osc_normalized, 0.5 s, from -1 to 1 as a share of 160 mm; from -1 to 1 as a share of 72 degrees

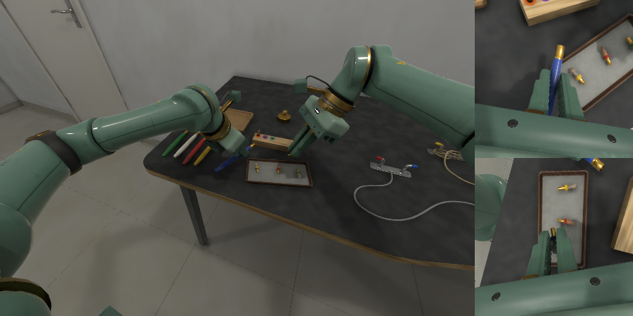R 607 70 98, -25 36 -90, 83 56 -1, 9. L 587 206 55, 50 -26 -83, -42 -91 3, 12. Camera 226 38 414, 64 32 -70, 45 -89 0

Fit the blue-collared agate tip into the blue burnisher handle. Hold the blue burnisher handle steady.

[-0.032, 0.052, -0.007, -0.004, -0.009, 0.008, 1.00, -0.094, -0.260, 0.049, -0.040, -0.081, -0.245, 1.00]
